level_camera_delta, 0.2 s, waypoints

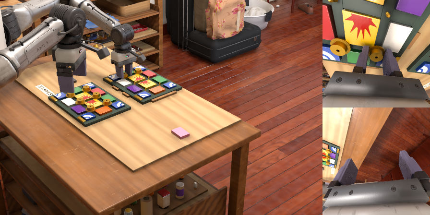R -247 633 1281, 0 100 0, -19 0 -98, 94. L -162 942 1966, 0 100 0, -75 0 -66, 33. Base. Camera 991, 0 49 87, 100 1 0

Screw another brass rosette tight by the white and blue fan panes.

R500500500 L499500500500437500500 B500500500
